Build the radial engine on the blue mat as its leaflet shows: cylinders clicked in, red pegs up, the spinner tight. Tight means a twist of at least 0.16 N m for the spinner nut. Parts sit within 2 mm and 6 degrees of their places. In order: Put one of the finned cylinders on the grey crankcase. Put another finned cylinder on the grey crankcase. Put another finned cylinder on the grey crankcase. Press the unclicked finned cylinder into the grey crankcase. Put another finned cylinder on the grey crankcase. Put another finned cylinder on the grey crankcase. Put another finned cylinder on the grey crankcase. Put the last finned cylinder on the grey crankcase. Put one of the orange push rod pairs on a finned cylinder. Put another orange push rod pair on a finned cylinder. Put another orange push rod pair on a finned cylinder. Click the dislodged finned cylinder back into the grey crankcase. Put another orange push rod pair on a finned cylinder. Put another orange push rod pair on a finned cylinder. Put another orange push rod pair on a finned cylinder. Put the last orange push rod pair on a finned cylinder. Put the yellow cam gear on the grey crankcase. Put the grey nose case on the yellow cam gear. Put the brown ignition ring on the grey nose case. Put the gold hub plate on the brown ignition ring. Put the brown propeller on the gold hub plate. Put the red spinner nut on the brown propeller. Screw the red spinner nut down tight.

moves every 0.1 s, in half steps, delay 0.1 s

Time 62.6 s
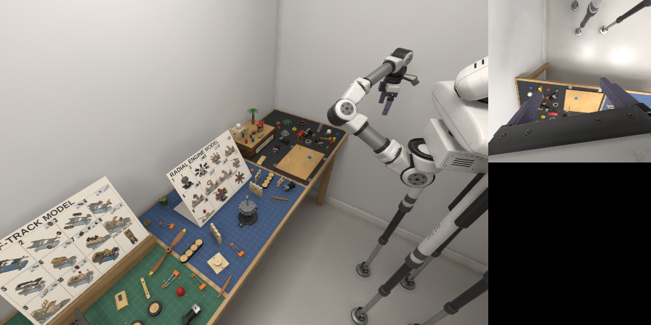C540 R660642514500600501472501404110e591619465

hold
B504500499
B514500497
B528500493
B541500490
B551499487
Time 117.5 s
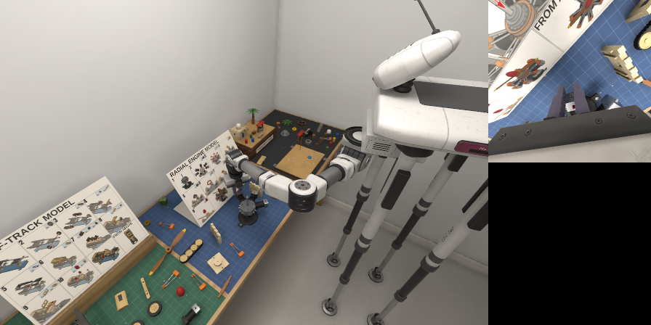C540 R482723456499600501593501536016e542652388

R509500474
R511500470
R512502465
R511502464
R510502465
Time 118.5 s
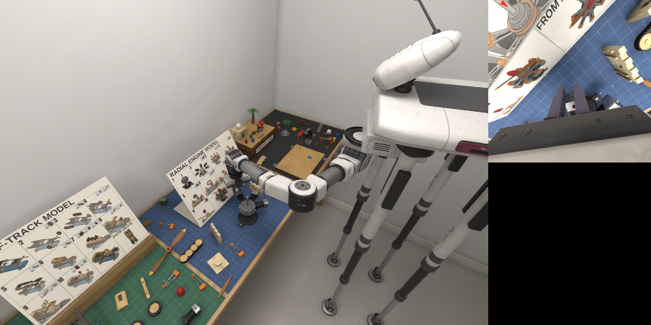C540 R481723456499600500593501537016e541653389

hold
hold
hold
hold
hold
R500506503
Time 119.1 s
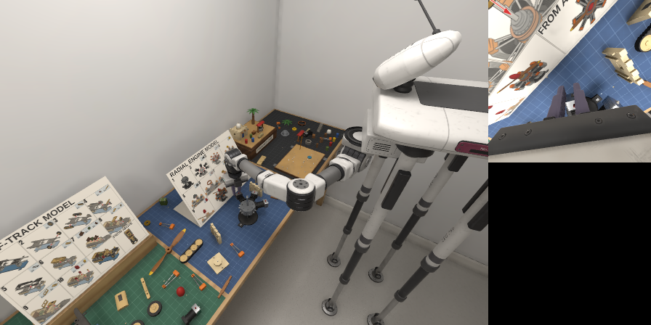C540 R481723457499600500593501536016e541652390

R498510504
R497508503
R500504500
R503502495
R505500490
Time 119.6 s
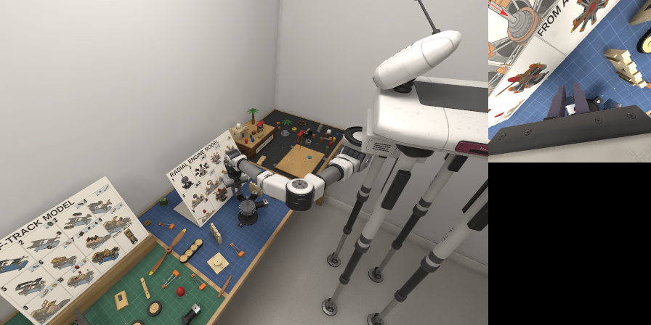C540 R481724457499600500593501536016e541653390

R505498490
R505496493
R505494490
R504494489
R504496486
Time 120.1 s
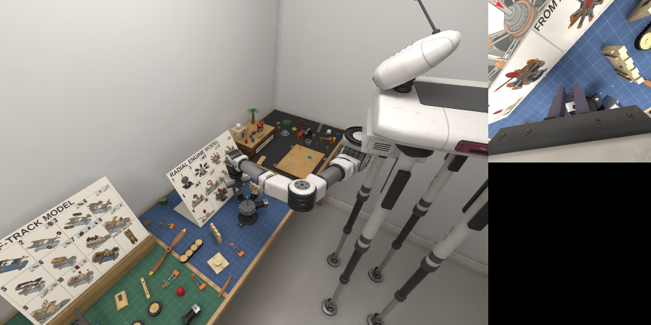C540 R482723456499600500593501536016e542652388

R505498485
R509500479
R510500472
R512502465
R514502461
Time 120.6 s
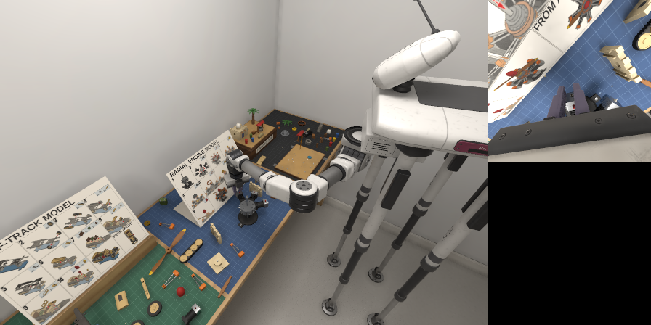C540 R483723456498600502593501536016e543652387

R516502460
R513502463
R506502473
R499502487
R494502500
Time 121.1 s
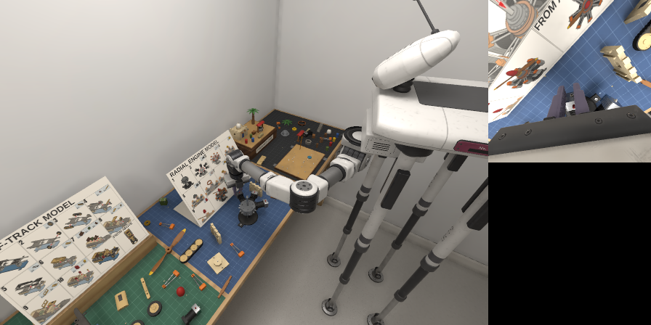C540 R482723456498600502593501537016e543652387

R492502507
R494500505
hold
hold
hold
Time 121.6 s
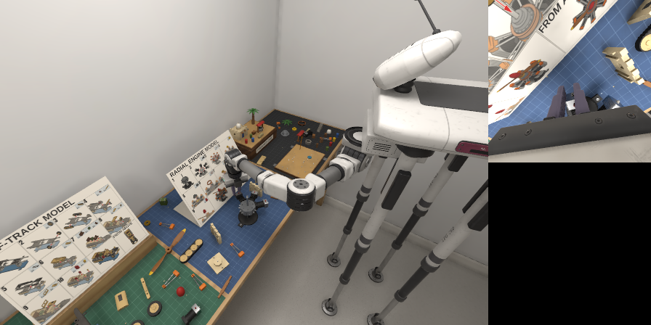C540 R481723456499600500593501537016e541652389

hold
hold
R500506500
R500512500
R502510499
R503506495
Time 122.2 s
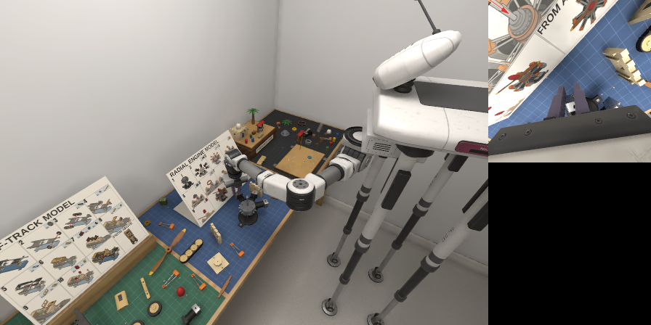C540 R481724457499600500593501536016e541653390

R505502493
R505500493
R503496492
R502492490
R502492490
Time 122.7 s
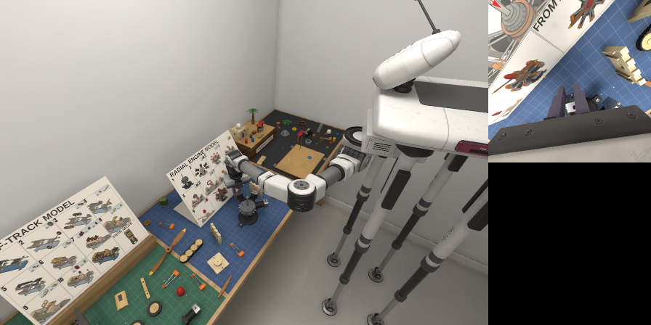C540 R482724456499600500593501536016e542652389

R504492489
R507494486
R508496482
R507496478
R509498474
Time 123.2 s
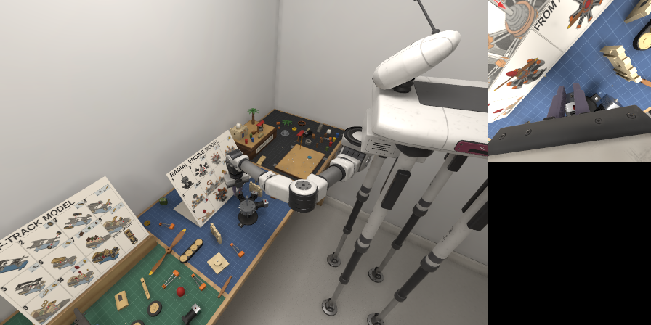C540 R483722456498600502593501536016e543652387

R509498474
hold
hold
R506500471
R505500469
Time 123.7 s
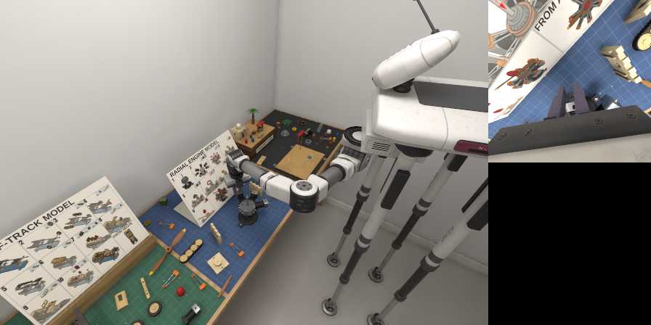C540 R482722456498600503593501536016e543652387

R504502468
R505502466
R507502468493500498500
hold
hold
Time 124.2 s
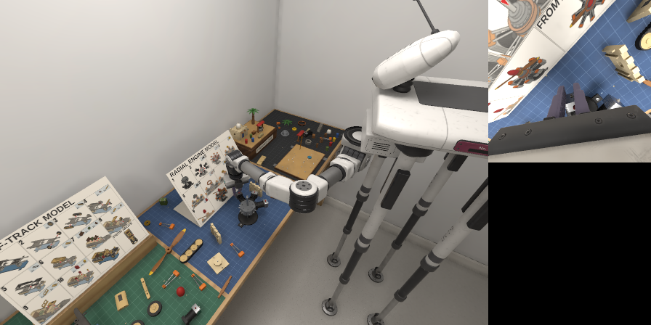C540 R482723455498600502593501537016e543652387

R506500476
R504500483
R502500490
R500500497
R495500504
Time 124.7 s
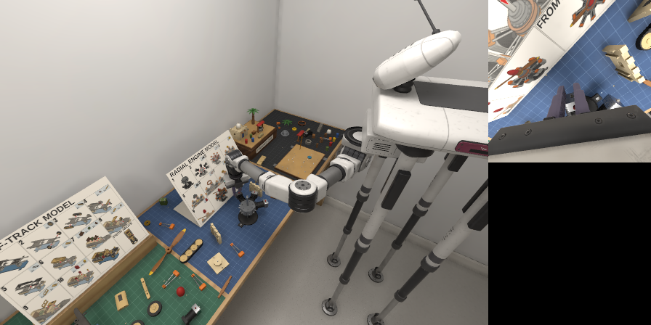C540 R482723455499600500593501537016e542652388

R494500508
R495500510
hold
hold
hold
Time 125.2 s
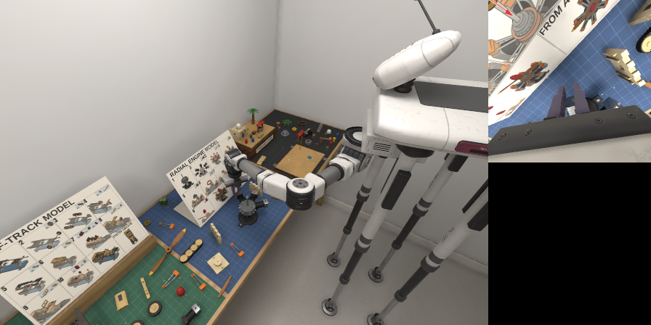C540 R481723457499600500593501537016e540652390

R500480500
R504462505500502500540
R522456531500508500540
R544464563500516500540
R558480585500524500540
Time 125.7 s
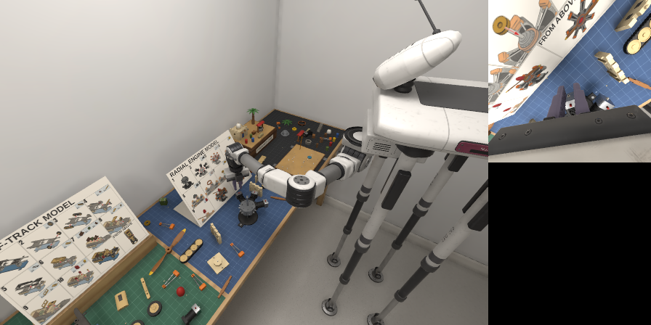C540 R487714466499600500596501529029e540648392

R565494597500526500540
R569502601499528498530e467504544
R569502601499528498500
R568502600500528500500
R570502599500526500500
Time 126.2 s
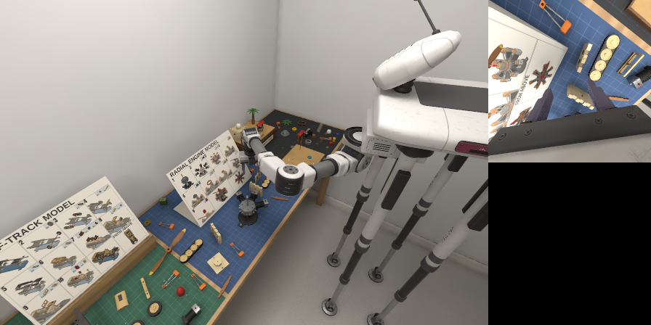C540 R504715491499600499600501505066e531647406

R571504600500526500500
R569504601502528499500
R569502601502528499500
R569502601500528500500
R568502600500528500500
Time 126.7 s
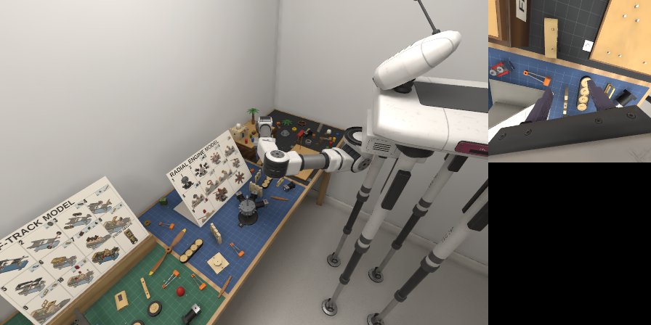C540 R525716521499600499597501477066e522647429

R568502600500528500500
R568504600502526499500
R571504600502526499500
R571504600500528500500e506514614
R570504599500528500500
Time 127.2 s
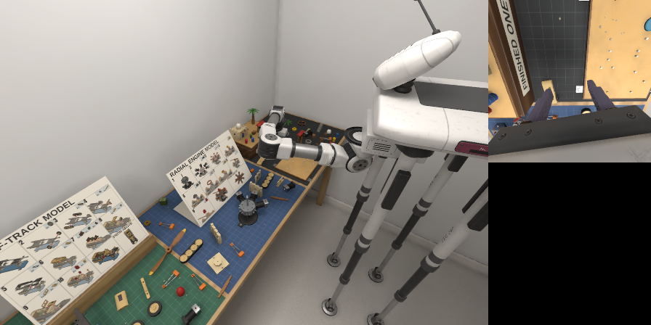C540 R542716546499600499589501455066e520649460

R570504599500528500500
R571502597500526500500
R577502595502526499500
R583504590502528499500
R588504583500528500500
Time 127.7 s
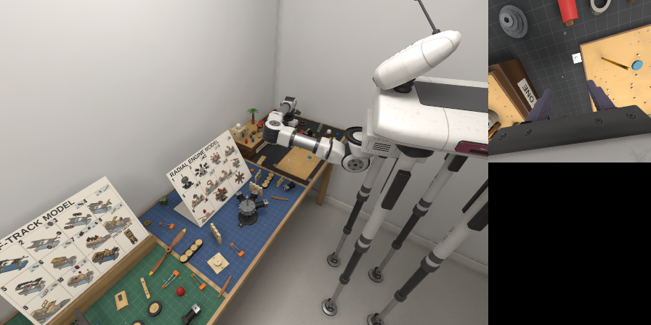C540 R562717573499600499575500434066e530651489

R592504579500528500500
R597502572500528500500
R597502567502528499500
R589502560502524499500
R576504548500520500500
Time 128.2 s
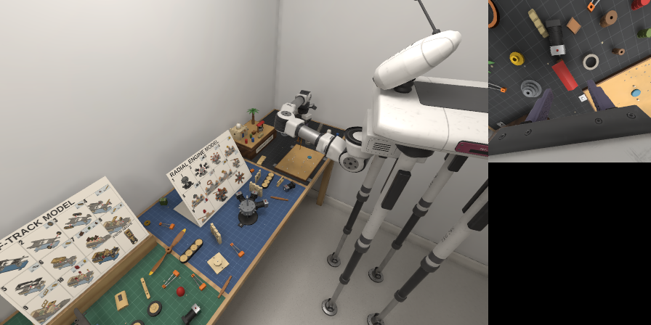C540 R590717593499600499554500416066e547654513

R553502534501514502500
R531500521503508500500
R514500509502504499500
hold
hold
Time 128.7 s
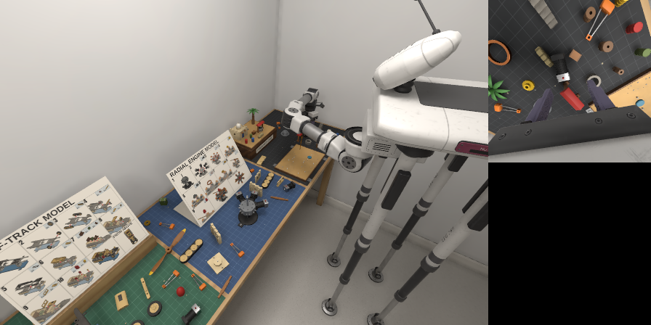C540 R596718597499600500549500413066e553654518

hold
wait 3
R499512514503500500494
R497528527
R499552520
R498570507502500499494
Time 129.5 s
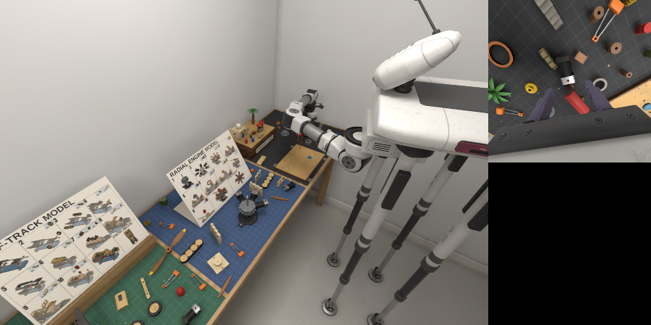C540 R596724601499600501549501413060e555658520

R500566500
R500548500500498500494
R500534500
R500528500500500500497
R500516500
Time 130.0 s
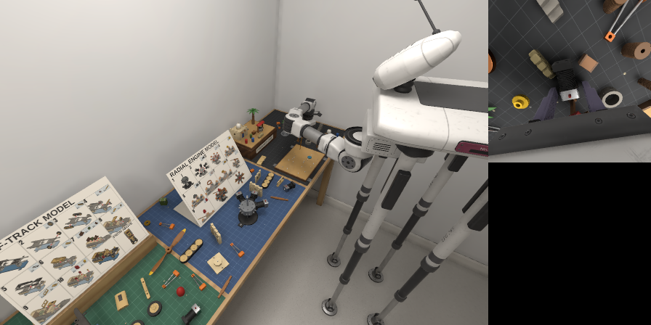C540 R595737601500600501550501413045e556664521

hold
hold
R500500500500500500494
hold
R500500500500500500494
